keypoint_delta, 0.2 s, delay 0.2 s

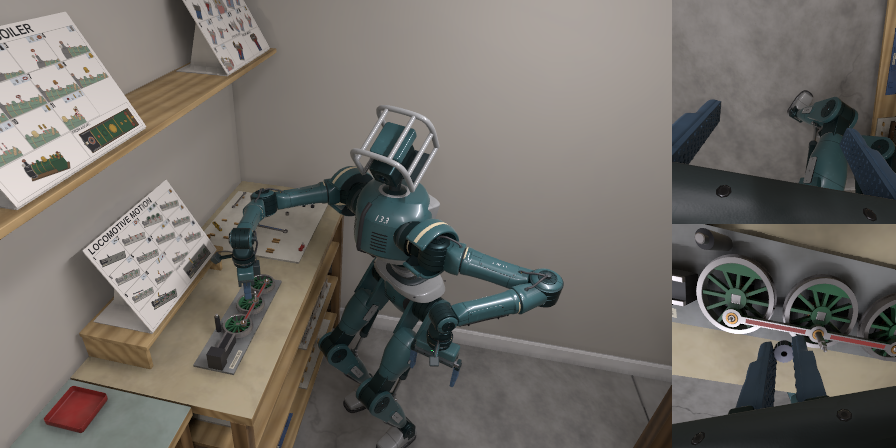R -254 996 1147, 1 100 1, -20 -1 98, 16. L 300 1074 912, 0 100 0, -85 0 53, 110. Base. Camera 1107, 1 54 84, 100 -2 0

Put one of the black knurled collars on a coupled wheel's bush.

R490525443500499508499500489 L500500500500500500500500500
